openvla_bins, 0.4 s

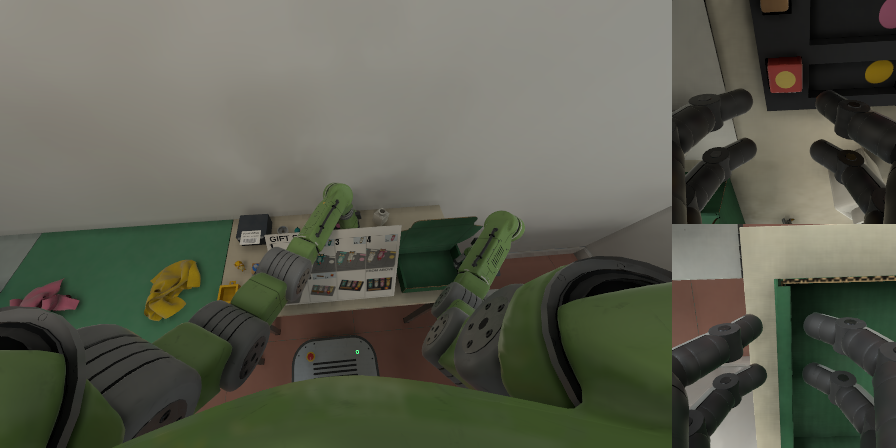R 487 175 834, 1 67 74, -100 7 -5, 25, tips 18 -21 147, 18 20 147, -18 20 146, -18 -20 146. L 73 36 907, 27 49 83, -6 -85 52, 39, tips 18 27 147, 18 -28 146, -18 -26 147, -18 26 147. Base. Head -5 58. Camera 1656, 0 -53 -85

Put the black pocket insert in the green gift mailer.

128 128 129 128 128 128 51 128 128 128 128 128 128 128 128 128 128 128 128 128 128 128 128 128 128 78 128 128 128 128 128 128 128 128 128 128 128 128 128 128 128 128 128
